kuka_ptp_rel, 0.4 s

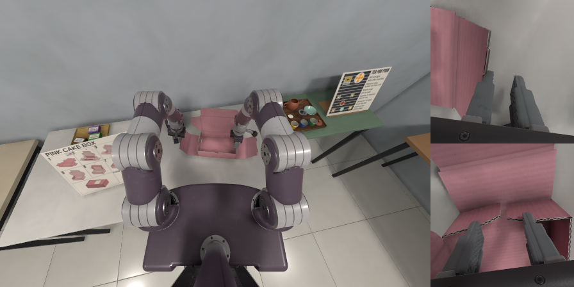R joints -8 45 32 80 0 22 -77, 470 -131 79, 1 0 -100, -100 7 -1, 51. L joints 1 44 36 73 -22 27 14, 486 240 83, 1 17 -99, 8 98 17, 24. Torso joints 782. Base. Head 0 60. Camera 9 3 861, 50 0 -87, 0 -100 0

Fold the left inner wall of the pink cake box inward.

R: PTP_REL {A1 -0.04, A2 0.05, A3 -0.05, A4 -0.08, A5 -0.03, A6 0.10, A7 0.07}
L: PTP_REL {A1 -7.66, A2 -8.81, A3 -0.40, A4 7.53, A5 9.76, A6 1.84, A7 -1.34}
L: GRIP(40.3)
